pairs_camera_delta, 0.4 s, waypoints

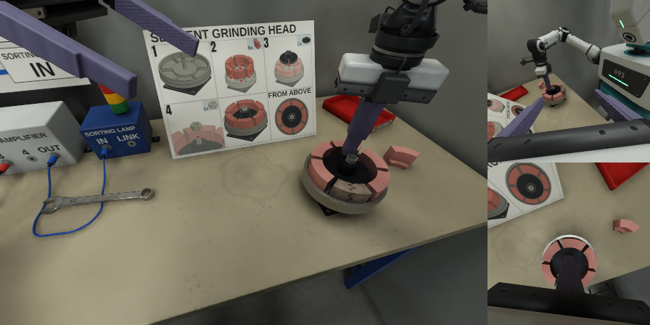R 214 -29 401, 1 70 71, 97 18 -18, 0. L -96 -122 235, 87 47 13, -26 67 -70, 128. Base. Head -3 46. Camera 1227, 0 -70 -72

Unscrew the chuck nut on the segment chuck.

R: position x=-19 y=+18 z=-18 rotation rx=+0.2 ry=-0.3 rz=+0.1 grip=+1 | L: position x=+0 y=+0 z=-1 | base forward=+0 left=+0 turn_left=+0.0 | head pan=-0.1 tilt=+0.0
